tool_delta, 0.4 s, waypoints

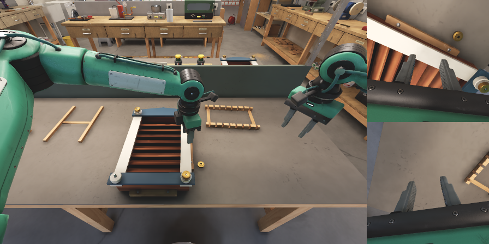R 349 349 332, 0 100 1, -59 -1 81, 44. L 15 427 371, -1 100 0, 29 0 -96, 44. Base. Head 0 44. Camera 542, 0 70 72, 100 0 0

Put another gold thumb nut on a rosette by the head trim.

R474475494501500500500 L530584517500500539500 B500500500
